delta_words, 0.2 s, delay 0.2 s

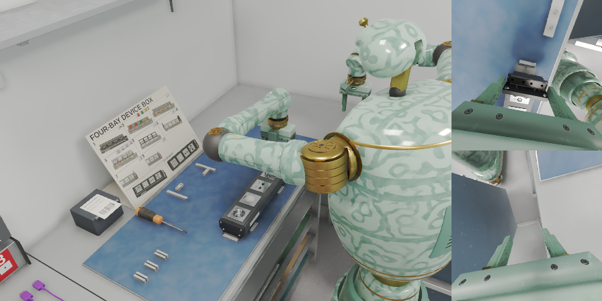R 455 785 1384, 1 100 0, -85 0 53, 61. L 124 791 1118, 1 100 0, 85 -1 -53, 85. Base. Camera 904, -4 56 83, 100 8 0

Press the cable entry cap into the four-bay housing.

R right 0 L left 3 down 21 away 1 tipaway 0 close 10 B500500500
